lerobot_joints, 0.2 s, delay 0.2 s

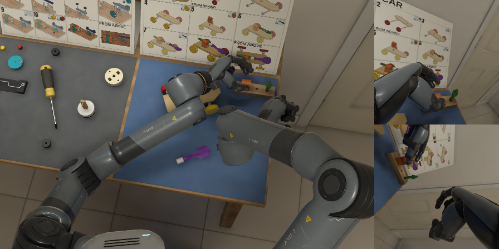R joints 129 50 -131 117 -127 81 -98, 555 -235 152, 23 -73 -64, 96 6 27, 14, tips 17 25 108, 26 67 109, 6 44 75, -13 40 67. L joints 38 14 -38 86 25 -43 78, 680 -100 78, 10 -80 -59, -99 -11 -2, 37, tips 17 -20 123, 26 -74 125, 6 -74 125, -13 -40 67. Torso joints 589. Camera 51 -93 1289, 35 9 -93, 25 -97 0
{"right_j1.pos": 129.5, "right_j2.pos": 50.3, "right_j3.pos": -131.0, "right_j4.pos": 117.1, "right_j5.pos": -127.2, "right_j6.pos": 80.6, "right_j7.pos": -97.7, "right_grip.pos": 15, "right_thumb_x.pos": 17.1, "right_thumb_y.pos": 24.9, "right_thumb_z.pos": 108.0, "right_index_x.pos": 25.8, "right_index_y.pos": 67.2, "right_index_z.pos": 108.8, "right_middle_x.pos": 5.6, "right_middle_y.pos": 43.7, "right_middle_z.pos": 74.8, "right_ring_x.pos": -13.1, "right_ring_y.pos": 40.0, "right_ring_z.pos": 66.8, "left_j1.pos": 38.0, "left_j2.pos": 14.3, "left_j3.pos": -38.3, "left_j4.pos": 86.4, "left_j5.pos": 24.5, "left_j6.pos": -42.7, "left_j7.pos": 77.5, "left_grip.pos": 38, "left_thumb_x.pos": 17.1, "left_thumb_y.pos": -20.4, "left_thumb_z.pos": 123.4, "left_index_x.pos": 26.0, "left_index_y.pos": -73.7, "left_index_z.pos": 124.8, "left_middle_x.pos": 5.6, "left_middle_y.pos": -73.9, "left_middle_z.pos": 124.5, "left_ring_x.pos": -13.1, "left_ring_y.pos": -40.2, "left_ring_z.pos": 66.6, "t1.pos": 588.9}

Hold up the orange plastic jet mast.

{"right_j1.pos": 129.5, "right_j2.pos": 50.3, "right_j3.pos": -131.0, "right_j4.pos": 117.1, "right_j5.pos": -127.2, "right_j6.pos": 80.6, "right_j7.pos": -97.6, "right_grip.pos": 15, "right_thumb_x.pos": 17.0, "right_thumb_y.pos": 25.0, "right_thumb_z.pos": 108.0, "right_index_x.pos": 25.9, "right_index_y.pos": 67.5, "right_index_z.pos": 108.7, "right_middle_x.pos": 5.6, "right_middle_y.pos": 43.6, "right_middle_z.pos": 74.8, "right_ring_x.pos": -13.3, "right_ring_y.pos": 40.3, "right_ring_z.pos": 66.4, "left_j1.pos": 37.5, "left_j2.pos": 14.2, "left_j3.pos": -38.4, "left_j4.pos": 85.5, "left_j5.pos": 24.9, "left_j6.pos": -41.1, "left_j7.pos": 76.7, "left_grip.pos": 39, "left_thumb_x.pos": 17.2, "left_thumb_y.pos": -20.2, "left_thumb_z.pos": 123.4, "left_index_x.pos": 25.8, "left_index_y.pos": -74.0, "left_index_z.pos": 125.0, "left_middle_x.pos": 5.6, "left_middle_y.pos": -74.1, "left_middle_z.pos": 124.6, "left_ring_x.pos": -13.2, "left_ring_y.pos": -40.5, "left_ring_z.pos": 66.3, "t1.pos": 588.9}
